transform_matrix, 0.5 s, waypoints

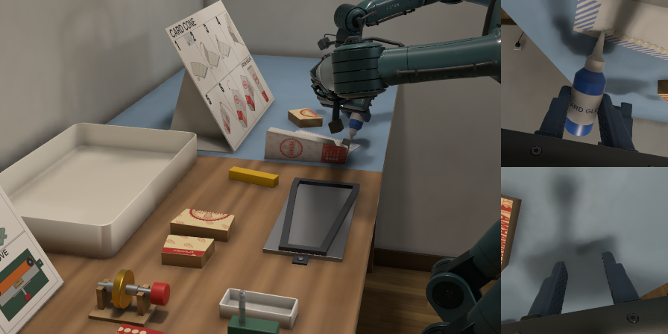R 461 -293 823, -1 -3 -100, -32 -95 4, 41. L 407 -130 841, -21 -76 -62, 96 -27 1, 31. Base. Camera 196 1377 1317, 27 -89 -37, -95 -30 1
right matrix: 0.946 -0.323 -0.013 0.461 -0.323 -0.946 -0.033 -0.293 -0.002 0.035 -0.999 0.823; gripper: 0.041
left matrix: 0.175 0.963 -0.206 0.407 0.596 -0.270 -0.756 -0.130 -0.784 0.009 -0.621 0.841; gripper: 0.031
base: 0.000 0.000 0.000

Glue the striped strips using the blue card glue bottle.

right matrix: 0.946 -0.323 -0.013 0.461 -0.324 -0.946 -0.033 -0.293 -0.002 0.036 -0.999 0.823
left matrix: 0.174 0.962 -0.208 0.391 0.596 -0.271 -0.756 -0.116 -0.784 0.008 -0.621 0.841; gripper: 0.029
